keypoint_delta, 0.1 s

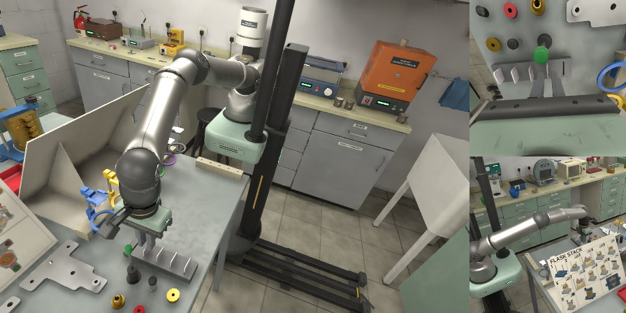R -135 530 350, 0 100 0, -95 0 32, 14. Base. Camera 591, 8 58 81, 99 -14 0

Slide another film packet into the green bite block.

R500508500500501499500501499 B500500500
